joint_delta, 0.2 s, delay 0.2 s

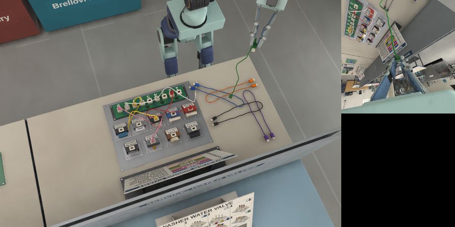R joints -1 2 18 68 -34 85 53, 523 3 625, 53 -40 -75, 62 79 1, 15. Torso joints 389. Base. Camera 1022 -540 1550, -33 15 -93, 34 94 3

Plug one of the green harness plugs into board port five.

R495471496489555655574486 B500500500
